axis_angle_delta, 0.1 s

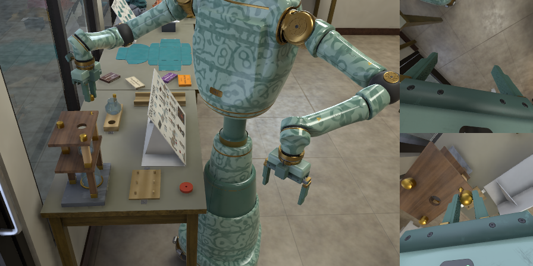R 464 -337 357, 0 0 -100, -94 -33 0, 25. L 330 420 289, 0 0 -100, 0 100 0, 110. Base. Camera 1099 753 1051, -62 -53 -58, -67 74 3

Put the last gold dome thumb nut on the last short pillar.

right position: 0.4 2.0 -1.4; rotation: 0.02 -0.02 1.00 12.2; gripper: 0.0
left position: 0.0 0.0 0.0
base: 0.0 0.0 0.0
